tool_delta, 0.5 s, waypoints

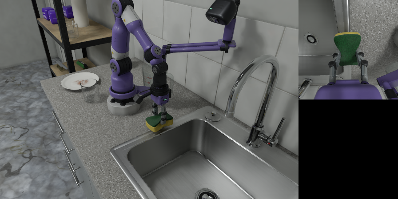R 34 527 691, 0 100 -2, -55 1 83, 39. Camera 1491, -1 54 84, 100 1 0

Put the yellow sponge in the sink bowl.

R507511535499499500499
